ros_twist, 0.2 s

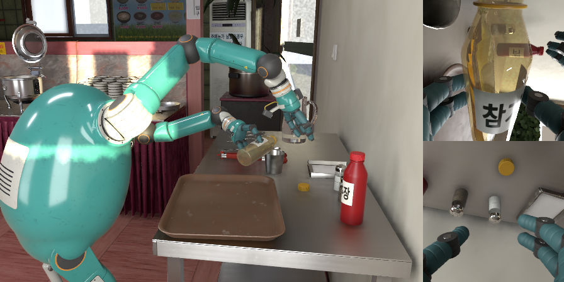R 477 -542 197, 42 -28 -86, 54 84 -2, 55, tips 0 -37 145, 12 35 147, -12 36 147. L 473 -362 114, -13 -93 -33, -11 -32 94, 52, tips 0 35 145, 12 -33 146, -12 -34 146. Camera -521 -1188 480, 66 70 -26, 73 -69 0

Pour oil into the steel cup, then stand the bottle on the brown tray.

right_twist: {linear: {x: 0.000, y: 0.000, z: 0.000}, angular: {x: 0.00, y: 0.00, z: 0.00}}
right_gripper: {position: 0.055}
right_thumb: {thumb_x: 0.000, thumb_y: 0.000, thumb_z: 0.000}
right_index: {index_x: 0.000, index_y: 0.000, index_z: 0.000}
right_middle: {middle_x: 0.000, middle_y: 0.000, middle_z: 0.000}
left_twist: {linear: {x: 0.002, y: -0.002, z: -0.001}, angular: {x: 0.06, y: -0.56, z: -0.04}}
left_gripper: {position: 0.037}
left_thumb: {thumb_x: 0.000, thumb_y: 0.000, thumb_z: 0.000}
left_index: {index_x: 0.000, index_y: 0.000, index_z: 0.000}
left_middle: {middle_x: 0.000, middle_y: 0.000, middle_z: 0.000}
